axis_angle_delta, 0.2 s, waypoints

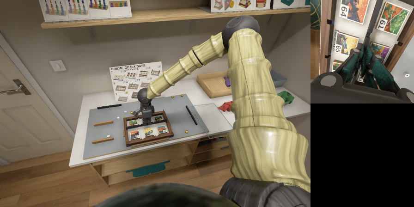R 659 -211 934, 0 0 -100, 98 -18 0, 7. Base. Head -24 44. Camera 125 -34 1651, 66 -29 -70, -41 -91 0

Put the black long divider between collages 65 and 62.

position: 0.0 0.0 -0.3; rotation: -0.05 0.20 -0.98 0.9; gripper: 0.0
base: 0.0 0.0 0.0
head: 0.1 0.0
